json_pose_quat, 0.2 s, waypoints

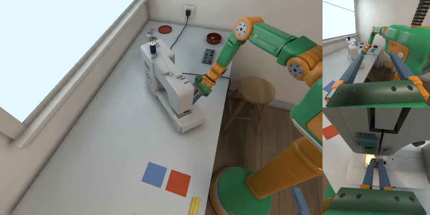R 272 -429 104, 67 6 -74, 7 -100 -2, 12. L 282 63 453, -44 -89 -9, -88 42 20, 80. Camera 558 3 810, -19 -55 -81, -92 40 -5
{"right": {"position": [0.272, -0.429, 0.104], "rotation": [0.020, -0.931, -0.027, -0.363], "gripper": 0.012}, "left": {"position": [0.282, 0.063, 0.453], "rotation": [0.607, 0.451, -0.583, 0.295], "gripper": 0.080}}

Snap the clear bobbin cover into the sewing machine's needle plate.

{"right": {"position": [0.273, -0.429, 0.100]}, "left": {"rotation": [0.607, 0.451, -0.584, 0.295]}}
